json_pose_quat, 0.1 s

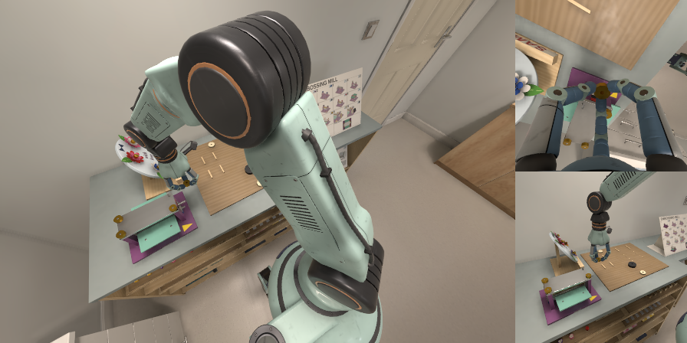R 439 254 157, 0 -1 -100, -100 4 0, 19, tips 0 -17 146, 17 9 146, -14 8 146. Base. Camera 33 176 691, 50 -27 -82, -47 -88 0
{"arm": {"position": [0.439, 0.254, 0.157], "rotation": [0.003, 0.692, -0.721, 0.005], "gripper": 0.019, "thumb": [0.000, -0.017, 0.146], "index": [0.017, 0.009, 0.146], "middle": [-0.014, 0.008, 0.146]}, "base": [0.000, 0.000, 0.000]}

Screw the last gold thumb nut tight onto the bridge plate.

{"arm": {"position": [0.442, 0.303, 0.164], "rotation": [0.000, 0.781, -0.625, -0.001], "gripper": 0.004, "thumb": [0.000, -0.004, 0.140], "index": [-0.001, -0.001, 0.136], "middle": [0.003, 0.000, 0.137]}}
